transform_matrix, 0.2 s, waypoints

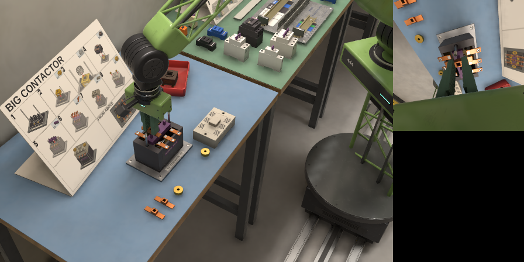R 965 147 122, 0 0 -100, 61 -79 0, 15. Base. Camera 1154 1017 1024, -24 -66 -71, -94 34 1
matrix: 0.789 0.615 -0.001 0.965 0.615 -0.789 -0.001 0.147 -0.002 0.000 -1.000 0.122; gripper: 0.015
base: 0.000 0.000 0.000

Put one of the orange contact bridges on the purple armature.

matrix: 0.789 0.615 -0.002 0.965 0.615 -0.789 -0.003 0.147 -0.003 0.001 -1.000 0.121; gripper: 0.008
